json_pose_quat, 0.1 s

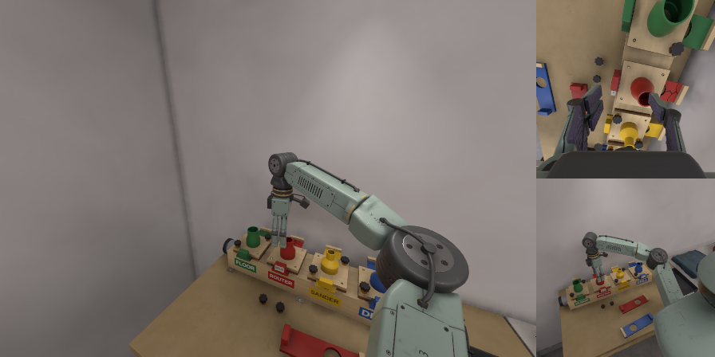R 728 237 209, 0 0 -100, 98 21 0, 74. Base. Camera 239 42 570, 85 43 -29, 45 -89 0
{"arm": {"position": [0.728, 0.237, 0.209], "rotation": [0.002, -0.628, -0.778, 0.001], "gripper": 0.074}, "base": [0.000, 0.000, 0.000]}

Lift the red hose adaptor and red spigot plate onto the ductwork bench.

{"arm": {"position": [0.766, 0.228, 0.204], "rotation": [0.001, -0.694, -0.720, -0.003]}}
